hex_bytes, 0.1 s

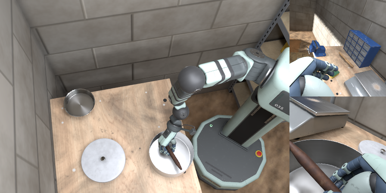R 149 1258 320, 25 86 -45, -88 0 -48, 13, tips 12 23 105, 17 48 106, 3 49 105, -10 47 103. L 484 824 148, -88 48 -1, -10 -16 98, 81, tips 13 10 103, 18 -89 104, 3 -89 105, -11 -90 102. Camera 1320, 3 91 42, 100 -3 0

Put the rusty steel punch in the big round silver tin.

7E57F783680C79F809FFF8008008008008008008008008008008008007FF7F97FF800800800000800800800800800800800800800800800800
